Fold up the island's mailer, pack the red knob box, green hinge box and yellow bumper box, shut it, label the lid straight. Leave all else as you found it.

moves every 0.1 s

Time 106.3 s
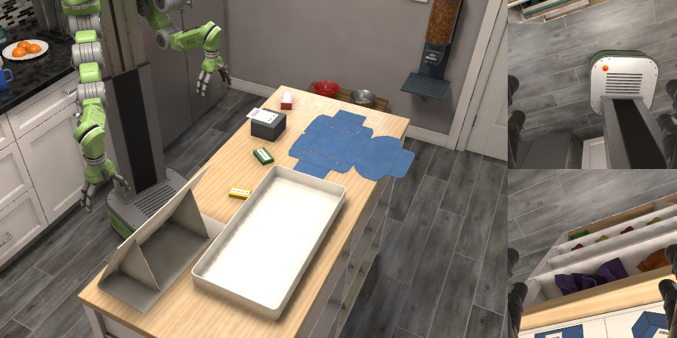C540 R372785557500600500572500569126t518426647i518574647m482574647r482426647e353733631 L451784733500600500427500431126t518574647i518426647m482426647r482574647e398749782

R500499502 L500500502
R500496502 L500497502
R500489502e500490500 L500491501e501491499
R500481502e500482500 L500482501e501483499
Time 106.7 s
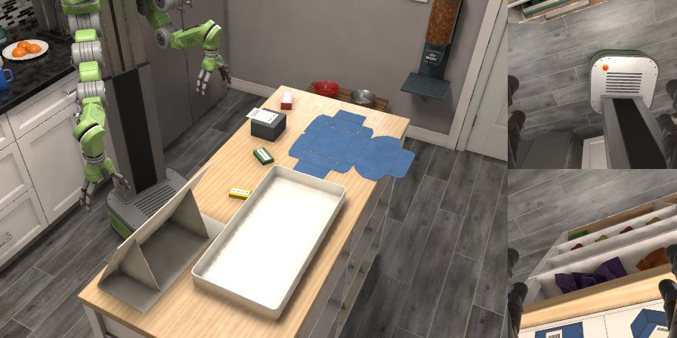C540 R372782557500600500572500569126t518426647i518574647m482574647r482426647e354732631 L451782732500600500427500431126t518574647i518426647m482426647r482574647e398748782

R499474502e500477500 L500475502e501477499
R499473503e500476499 L500473502e499477500
R500473502e500475499 L500474501e500477500
R500474502e501475499 L500476501e500477500
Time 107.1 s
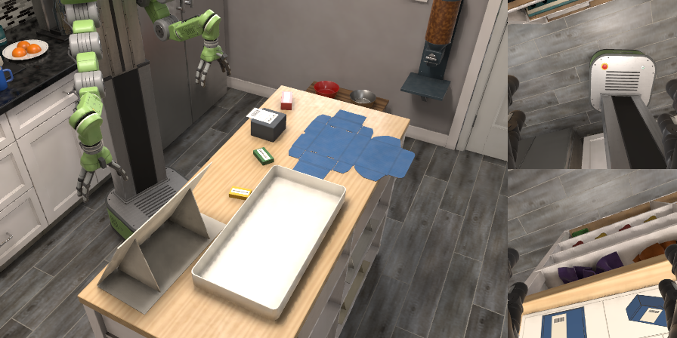C540 R372772557500600500572500569126t518426647i518574647m482574647r482426647e353722631 L451771733500600500427500431126t518574647i518426647m482426647r482574647e399738782

R500478502e500476500 L500480502e501477499
R500485502e500480501 L500486502e500483500
R500493502 L500494501
hold
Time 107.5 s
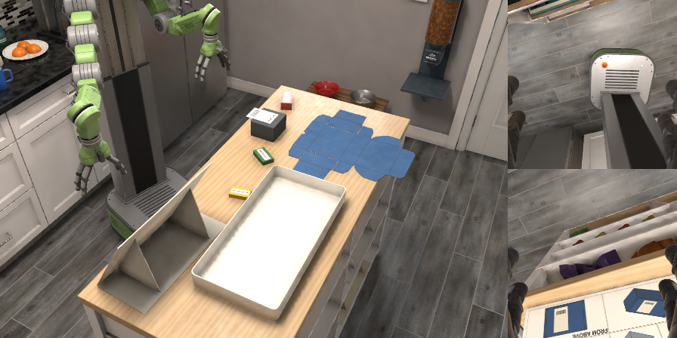C540 R372767557500600500572500569126t518426647i518574647m482574647r482426647e353715631 L451766733500600500427500431126t518574647i518426647m482426647r482574647e398731782

hold
hold
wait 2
L499499501499500500500
R500499502 L498499498498501501500
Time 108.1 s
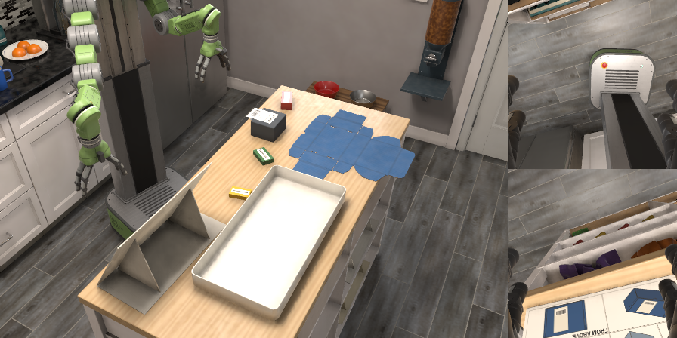C540 R372767557500600500572500569126t518426647i518574647m482574647r482426647e353715631 L451766732500600500427500431126t518574647i518426647m482426647r482574647e398731782

L497500494497501502500
L496500491495502502500
L494500487493502503500
L493499483492503503500e501500499
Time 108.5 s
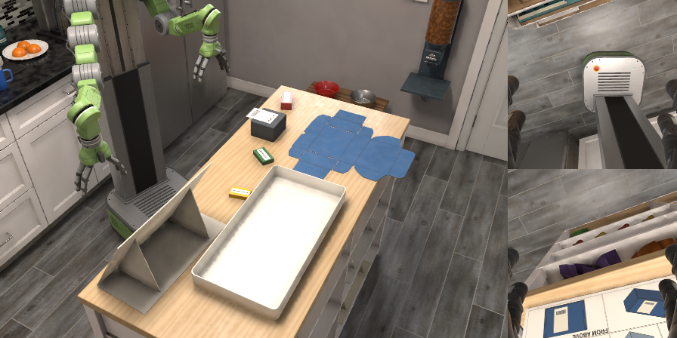C540 R372767557500600500572500569126t518426647i518574647m482574647r482426647e353715631 L449766728497600493426493433126t518574647i518426647m482426647r482574647e399732782

L492498480490504504500e502499499
L491497477488504504500e502501499
L490495474486504504500e502502498
L490493470485504504500e502502498
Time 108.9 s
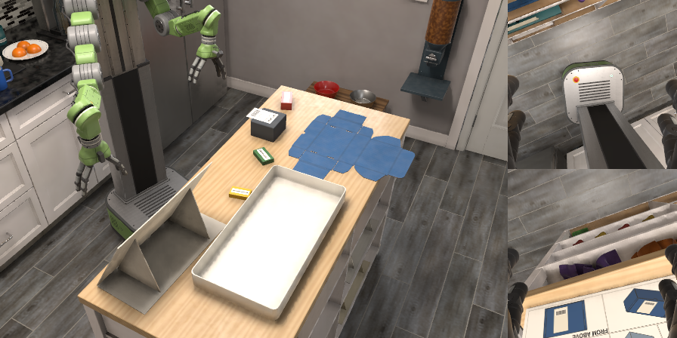C540 R372767557500600500572500569126t518426647i518574647m482574647r482426647e353715631 L445765717491597478423479440126t518574647i518426647m482426647r482574647e399732781

L490490466483505504500e503502498
L491487463481505503500e503502498
L491483462479505503500e502502498
L492480460477505502500e502502498
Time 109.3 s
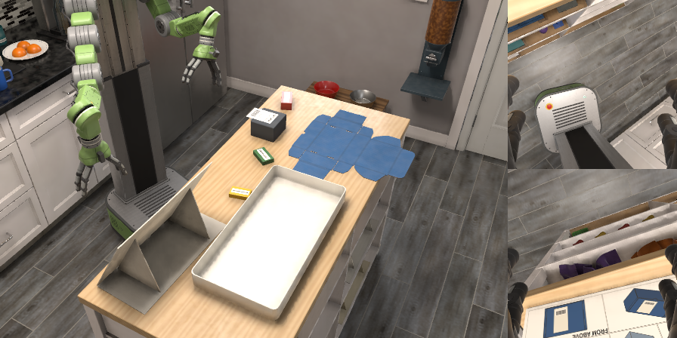C540 R372767557500600500572500569126t518426647i518574647m482574647r482426647e353715631 L441760701484588456421462453126t518574647i518426647m482426647r482574647e401732780

L494475459476504501500e502502498
L497471458474504500500e503503497
L499466458472503498500e503502497
L502462460471501497500e502503498
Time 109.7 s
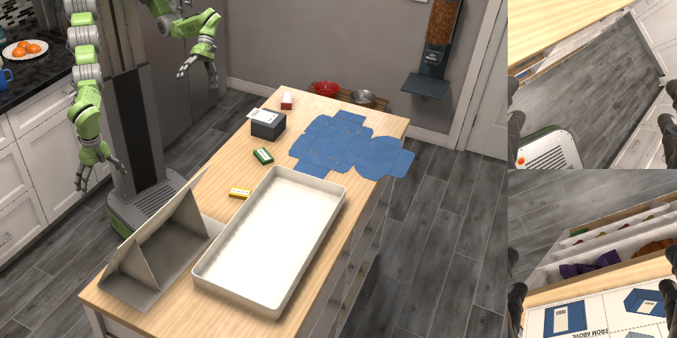C540 R372767557500600500572500569126t518426647i518574647m482574647r482426647e353715631 L439748682480568429418449474126t518574647i518426647m482426647r482574647e402733779

L506457462471499496500e503503497
L511453465470497495500e503503497
L515449469469495493500e503503497
Re500498499 L519447474470493492500e503505497
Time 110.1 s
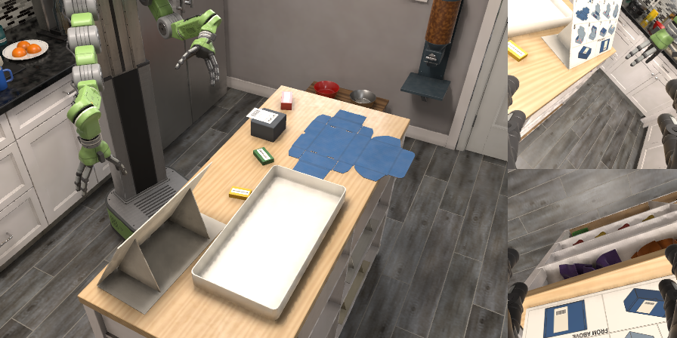C540 R372767557500600500572500569126t518426647i518574647m482574647r482426647e353716631 L443728666486535408415448493126t518574647i518426647m482426647r482574647e403734778

L524446480470490491500e503504497
L528445486471487491500e503503497
L533446493472483491500e503503497
L537448500473480491500e503504496
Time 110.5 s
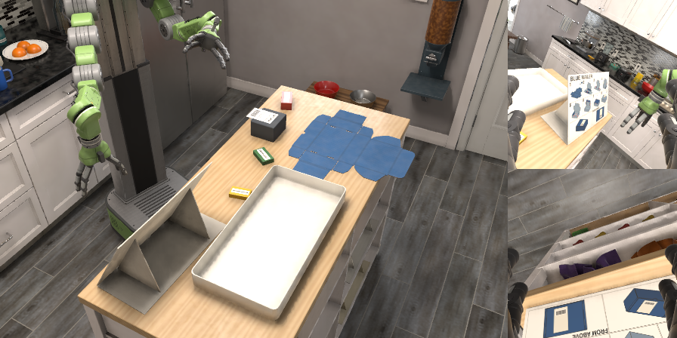C540 R372767557500600500572500569126t518426647i518574647m482574647r482426647e353716631 L455705659505497400410457497126t518574647i518426647m482426647r482574647e405735776

Re501498499 L541452508475478491500e504505496
L543457515477476492500e504503495
L545461522479473494500e504502495
L546469528482470496500e504503495
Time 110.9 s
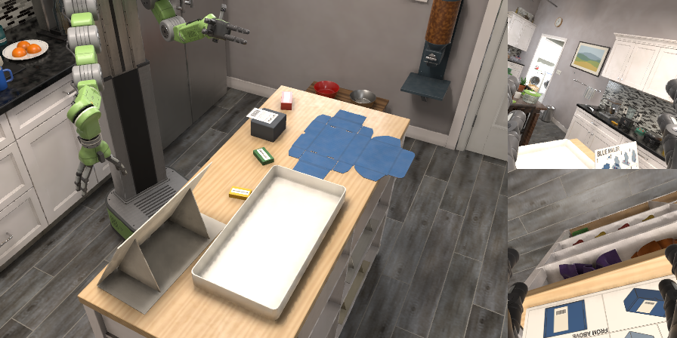C540 R372767557500600500572500569126t518426647i518574647m482574647r482426647e353716631 L474686664534465413409464479126t518574647i518426647m482426647r482574647e407735774

L546477534485468498500
L546484538487468501500
Re501497499 L544492542489467503500e505503493
L541501546492467506500e505503492
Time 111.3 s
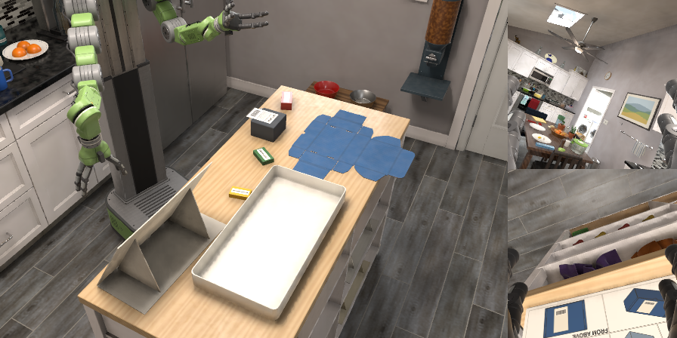C540 R372767557500600500572500569126t518426647i518574647m482574647r482426647e353716631 L494679679566451443425458449126t518574647i518426647m482426647r482574647e408736772

L538510547494468510500e505502493
L534518547495469513500e506501492
Re501498499 L529524546496471516500e507502490
L525530545496473519500e507501490
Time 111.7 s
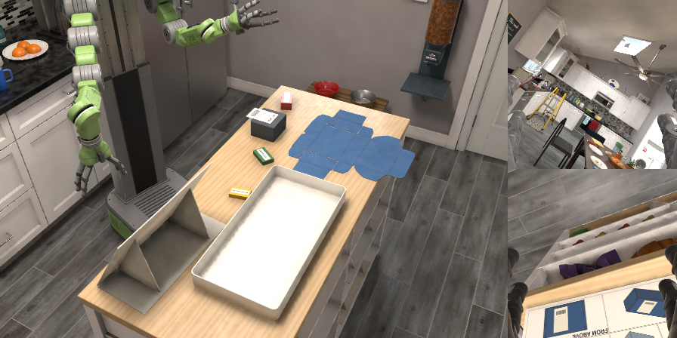C540 R372767557500600500572500569126t518426647i518574647m482574647r482426647e353716631 L509686698590462479460445427126t518574647i518426647m482426647r482574647e410738770

L521535542495476522500e508499489
Re501498500 L516541537494479525500e509500487
L510543531493482527500e510499487
L505545525492485528500e510498486
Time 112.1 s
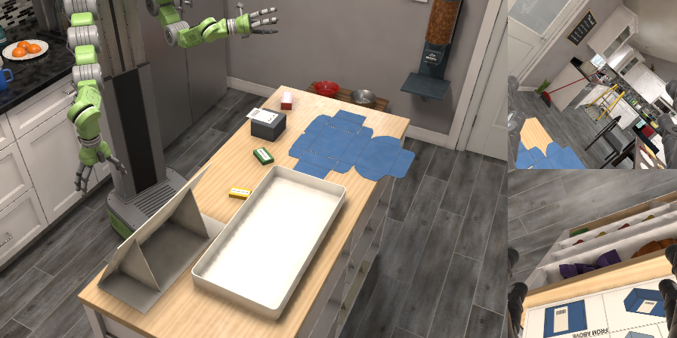C540 R372767557500600500572500569126t518426647i518574647m482574647r482426647e353715631 L516703714599493509502433426126t518574647i518426647m482426647r482574647e412738766

L499547517492488529500e511498486
Re501499499 L494547509491491529500e511499485
L490544502491494529500e511496486
L486541495491497529500e511495487
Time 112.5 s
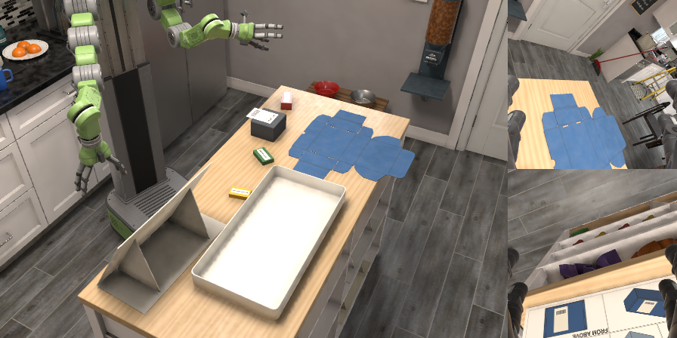C540 R372767557500600500572500569126t518426647i518574647m482574647r482426647e353716631 L514723718592534520539433436126t518574647i518426647m482426647r482574647e416737762

L482537488490500528500e512495487
Re501499499 L480531482489503528500e513496486
L479524476488506527500e514493486
L477515469486509526500e515491486
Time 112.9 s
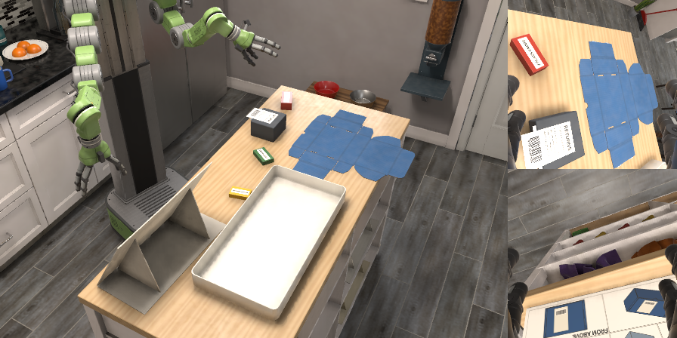C540 R372767557500600500572500569126t518426647i518574647m482574647r482426647e353716631 L505738710572569509560444443126t518574647i518426647m482426647r482574647e420736757

L477506465485512524500e517490487
L480496466485514521500e518489488
L484488470486514517500e517489490
L487484475488513513500e515490491
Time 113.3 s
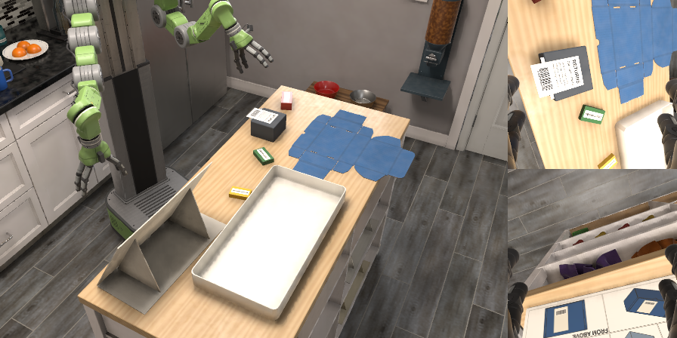C540 R372767557500600500572500569126t518426647i518574647m482574647r482426647e353716631 L496738695548586483566452442126t518574647i518426647m482426647r482574647e426731752

L489483480489512509500e513492493
L491484484491510507500e511494495
L492485488492508505500e510494496
L494487491494507504500e508495497
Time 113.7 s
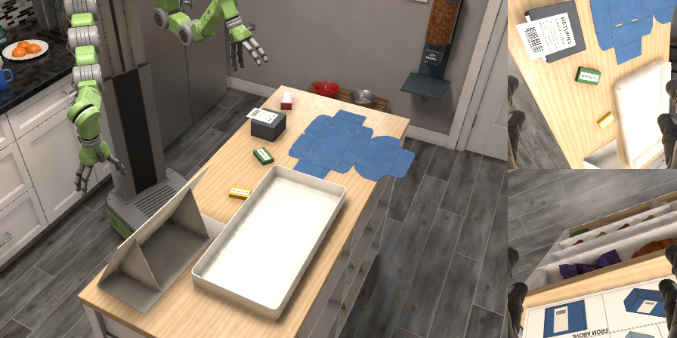C540 R372767557500600500572500569126t518426647i518574647m482574647r482426647e353716631 L491732686535587466562451438126t518574647i518426647m482426647r482574647e430728750

L495489494495505503500e507496497
L496493497497504502500e506498498
L498496499498502501500
hold
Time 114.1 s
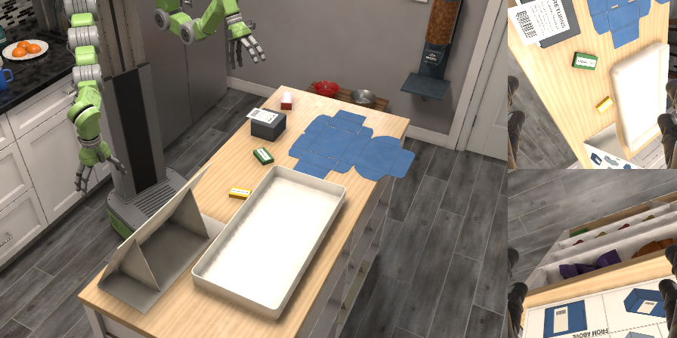C540 R372767557500600500572500569126t518426647i518574647m482574647r482426647e353716631 L490729683530587460560450437126t518574647i518426647m482426647r482574647e432727749

hold
L500499502
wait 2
L500499504
hold
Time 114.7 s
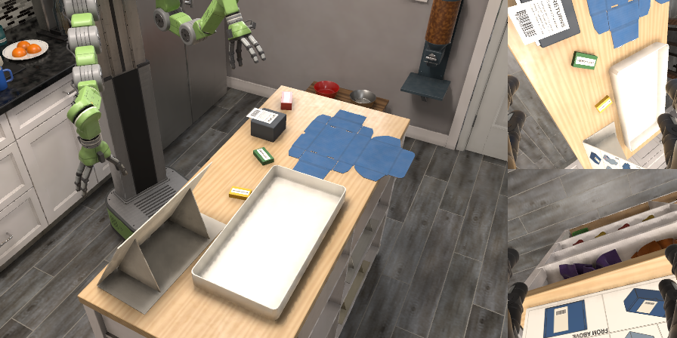C540 R372767557500600500572500569126t518426647i518574647m482574647r482426647e353716631 L490728684530586459560450437126t518574647i518426647m482426647r482574647e432727749

L500499503
hold
hold
R512489518498500498500t500505500i500495500m500495500r500505500 L500497502t500494500i500506500m500506500r500494500
R523481532496500496500t500511500i500489500m500489500r500511500 L500495502t500489500i500511500m500511500r500489500
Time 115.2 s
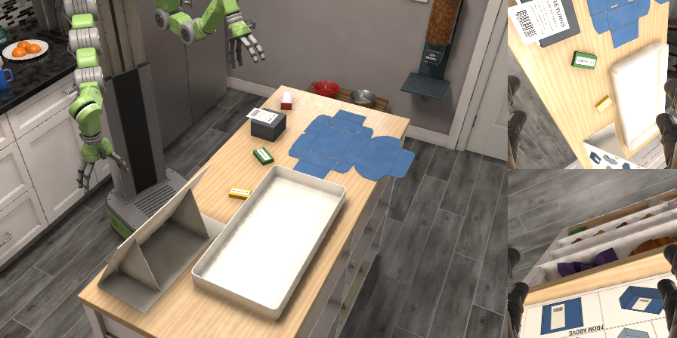C540 R375765560502600498572500569126t518429647i518571647m482571647r482429647e354719632 L489728684530587460560450437125t518570647i518430647m482430647r482570647e432727749

R523481533496500495500t500512500i500489500m500489500r500511500 L500495503t500494502i500509503m500509503r500491503
R516485524497500497500t500509499i500489499m500489499r500511499 L500496503t500501500i500500499m500500499r500500499
R513489519499500498500t500506500i500489500m500489500r500511500 Lt500500499i500502499m500502499r500498499
R512491516499499498500t500505500i500489500m500489500r500511500 L500498500i500501498m500501498r500499498
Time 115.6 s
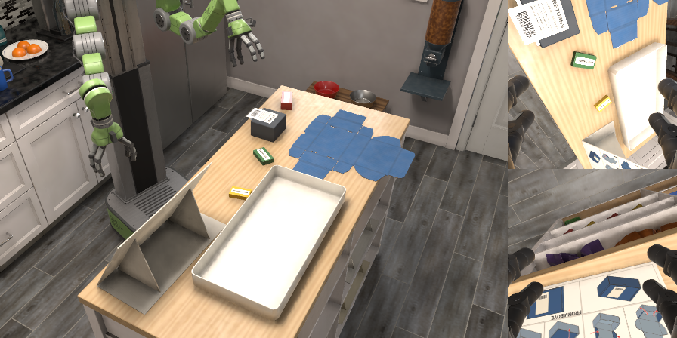C540 R382759570506600494573500569099t518441647i518556647m482556647r482444647e356729639 L490726684530586459560450437115t518566647i518436647m482436647r482564647e432726749

R513489517499499497500t500505500i500488500m500488500r500512500 L500497500t500496499i500502499m500502499r500498499
R519484526497500496500t500507500i500489500m500489500r500511500 L499496501t500493502i500510502m500510502r500490502
R525478537496500495500t500508500i500489500m500489500r500511500 L499494502t500483502i500525502m500525502r500475502
R529474542495500495500t500509500i500489500m500489500r500511500 L500494504t500500499i500499500m500499500r500501500
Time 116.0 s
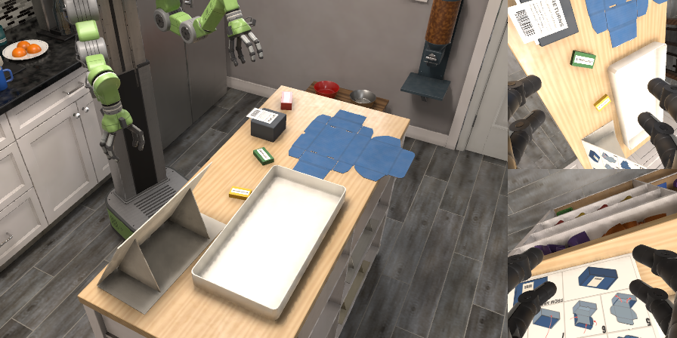C540 R391753580512599489572499569077t518450647i518543647m482543647r482457647e358729648 L489725683529587460560450437088t518554648i518451648m482451648r482549648e432725748

R530473541495500495500t500509500i500495500m500495500r500505500 L500494504t500505498
R530475540495500494500t500509500i500495500m500495500r500505500 L500496502
R530476539496499494500t500509500 Lt500503500
R530476538496499494500t500501499i500494499m500494499r500506499
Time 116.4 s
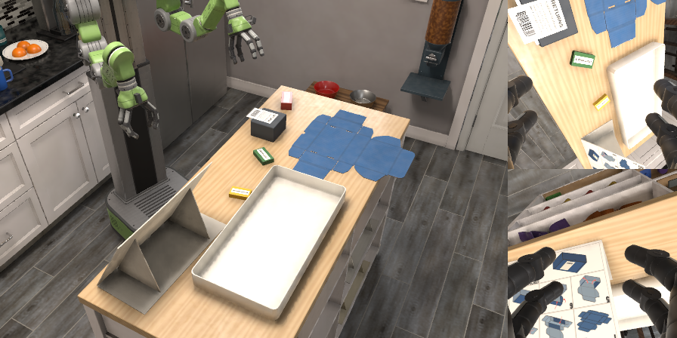C540 R404743597520596481572499570060t518461647i518537647m482537647r482463647e360728661 L490724684529587459560450437109t518563647i518438647m482438647r482562647e433724748

R530475538496500494500t500509499i500483497m500483497r500517497
R530475539495500494500t500501500i500499500m500499500r500501500
R530475540495500494500t500503501i500504501m500504501r500496501
R530475540496499494500
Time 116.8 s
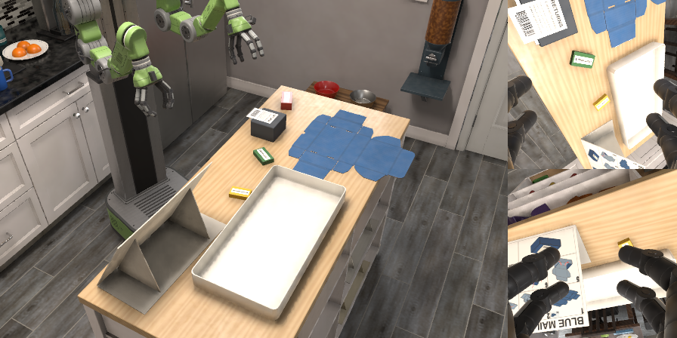C540 R417733612527593474572498569054t518464647i518533647m482533647r482467647e363728671 L490724684530587460560450437109t518563647i518438647m482438647r482562647e433724748

R528477537496499494500
R517485523
hold
R500499501
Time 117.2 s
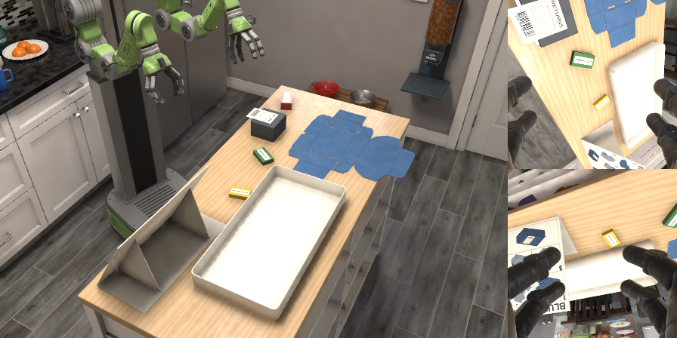C540 R423728620531591472571497570055t518464647i518535647m482535647r482465647e365727676 L490724684529587459560450437109t518563647i518438647m482438647r482562647e433724748

hold
hold
R498499501
hold
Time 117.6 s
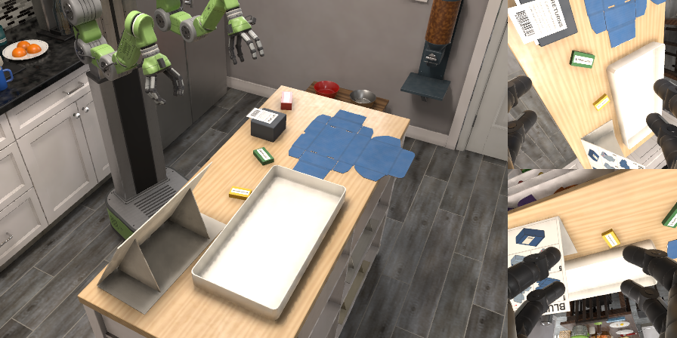C540 R423728620531591472571497570055t518464647i518535647m482535647r482465647e365726676 L490724684530587459560450437109t518563647i518438647m482438647r482562647e433724748

R498498502
hold
R498499501
hold
L498499501
L498499501
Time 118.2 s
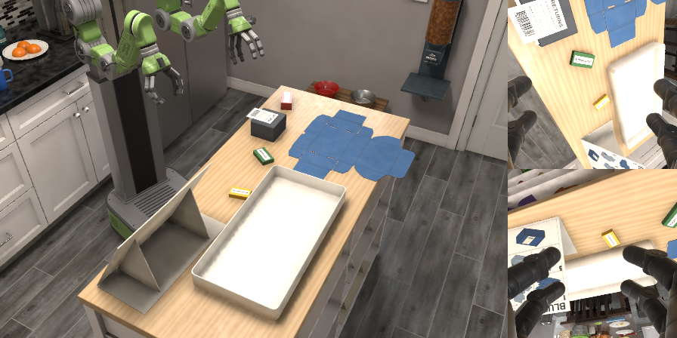C540 R423728620532591472571497570055t518464647i518535647m482535647r482465647e365726676 L490724684530587459560450437109t518563647i518438647m482438647r482562647e433724748

B501497500
B501494501
B502490502
B503487502
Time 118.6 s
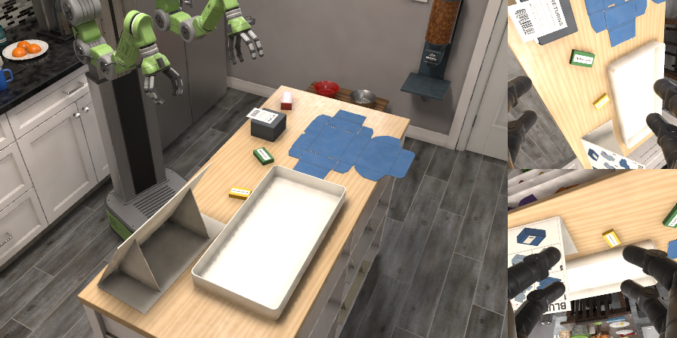C540 R422728619531591472571497570055t518464647i518535647m482535647r482465647e364726674 L489724683529586459560450438109t518563647i518438647m482438647r482562647e431724747

B504484502
B504480503
B505477504
B506473505
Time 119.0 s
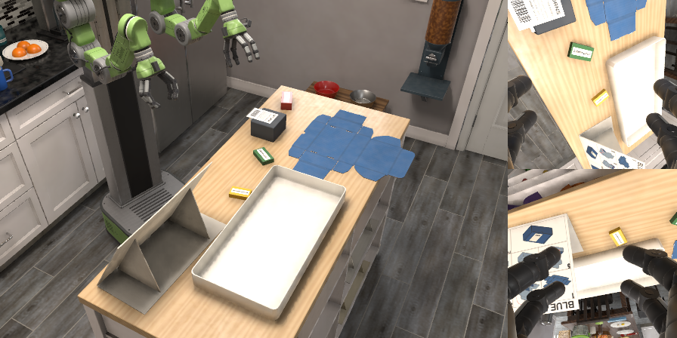C540 R418728613532591472570497571055t518464647i518535647m482535647r482465647e360726667 L485724677530587460561450438109t518563647i518438647m482438647r482562647e427724740

B506471505
B507467505
B508464505
B509461506
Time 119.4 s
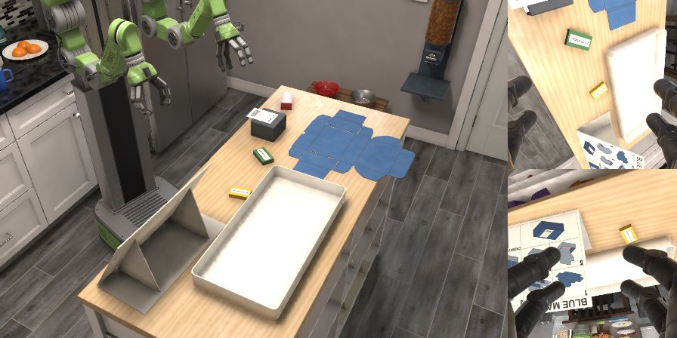C540 R413727603532591473569497572055t518464647i518535647m482535647r482465647e354726656 L478724668530586460562450439109t518563647i518438647m482438647r482562647e419724730

B509459507
B510456507
B510453508
B511450508
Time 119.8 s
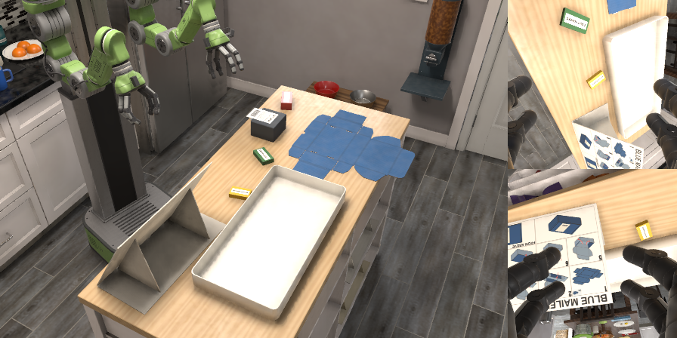C540 R406728588533591473568497573055t518464647i518535647m482535647r482465647e346726641 L470724655531587461563450440109t518563647i518438647m482438647r482563647e410724716

B512448508
B512446508
B512444509
B513441510
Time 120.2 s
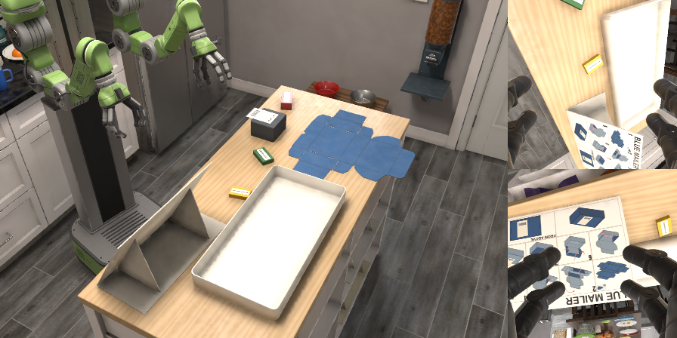C540 R397728570533591474566497575055t518464647i518535647m482535647r482465647e336726621 L459724638532587462564450442109t518563647i518438647m482438647r482563647e398724698

B514439510
B514437510
B514436510
B514435510
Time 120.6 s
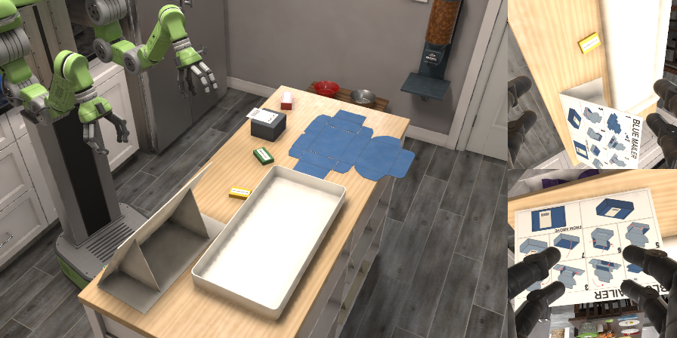C540 R388728549534591475564497577055t518464647i518535647m482535647r482465647e325726599 L448724619533587463566450444109t518563647i518438647m482438647r482562647e385724677

B515433511
B516432511
B516431511
B516430511
